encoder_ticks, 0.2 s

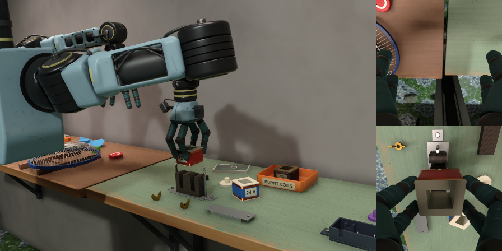R joints 114 67 -114 125 97 -83 55, 394 -246 118, 1 1 -100, 100 0 1, 51, tips 19 -32 130, 19 35 131, -19 35 131, -19 -32 131. L joints 108 31 -90 100 -73 97 -20, 440 79 226, 0 0 -100, 0 -100 0, 112, tips 19 66 131, 19 -66 131, -19 -66 131, -19 66 131. Torso joints 639. Base. Camera -332 -894 367, 73 65 -18, 65 -75 -6
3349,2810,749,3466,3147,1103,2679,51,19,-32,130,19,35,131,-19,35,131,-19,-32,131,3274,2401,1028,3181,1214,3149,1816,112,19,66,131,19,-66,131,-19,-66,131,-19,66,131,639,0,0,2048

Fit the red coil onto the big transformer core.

3323,2813,736,3470,3119,1127,2680,36,19,-16,126,19,8,124,-19,9,124,-19,-7,124,3275,2401,1028,3182,1214,3149,1817,112,19,66,131,19,-66,131,-19,-66,131,-19,66,131,639,0,0,2048
